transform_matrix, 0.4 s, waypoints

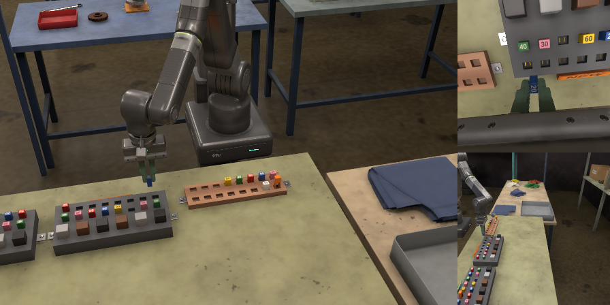R 400 -307 100, 0 1 -100, -4 -100 -1, 12. Base. Camera 1478 -339 971, -78 18 -60, 23 97 0
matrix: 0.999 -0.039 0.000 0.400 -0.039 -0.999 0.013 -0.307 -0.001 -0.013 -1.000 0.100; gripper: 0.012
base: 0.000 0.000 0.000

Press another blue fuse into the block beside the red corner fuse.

matrix: 0.749 0.662 -0.002 0.407 0.662 -0.749 0.007 -0.399 0.003 -0.006 -1.000 0.100; gripper: 0.000
